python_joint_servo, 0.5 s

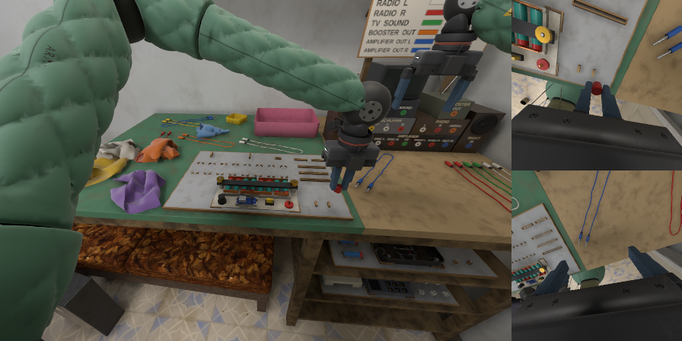R joints 100 52 -70 102 -78 115 -126, 727 -308 1087, 0 0 -100, 0 -100 0, 110. L joints 124 16 -110 115 116 -69 100, 572 -121 913, 1 0 -100, 19 -98 0, 19. Torso joints 455. Base. Camera 148 13 1231, 80 17 -57, 21 -98 -1
right.servo_j([1.747, 0.901, -1.224, 1.780, -1.354, 2.015, -2.196])
right.gripper.move(0.110)
left.servo_j([2.158, 0.274, -1.914, 2.013, 2.023, -1.206, 1.745])
left.gripper.move(0.019)
torso.move(0.455)
base.move(0.000, 0.000, 0.000)

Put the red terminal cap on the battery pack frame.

right.servo_j([1.746, 0.901, -1.224, 1.777, -1.354, 2.014, -2.199])
left.servo_j([2.319, 0.423, -2.092, 2.184, 2.072, -1.091, 2.506])
left.gripper.move(0.000)
base.move(0.000, 0.000, -0.001)
